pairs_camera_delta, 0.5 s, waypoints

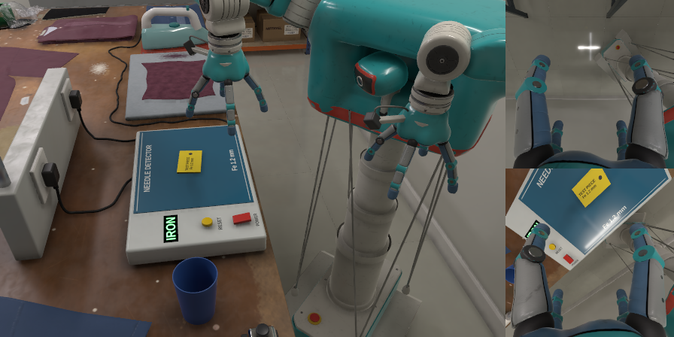R -50 -116 859, -1 79 62, 99 -9 13, 126, tips 0 -73 123, 73 0 123, 0 73 123, -73 0 123. L 267 3 746, -2 79 61, -81 -37 46, 126, tips 0 73 123, 73 0 123, 0 -73 123, -73 0 123. Camera 672, 2 -79 -61

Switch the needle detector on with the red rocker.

R: position x=+0 y=-7 z=+1 rotation rx=+0.2 ry=+0.0 rz=+0.0 thumb thumb_x=+0 thumb_y=+0 thumb_z=+0 index index_x=+0 index_y=+0 index_z=+0 middle middle_x=+0 middle_y=+0 middle_z=+0 ring ring_x=+0 ring_y=+0 ring_z=+0 | L: position x=+0 y=+0 z=+0 rotation rx=-0.1 ry=+0.0 rz=+0.0
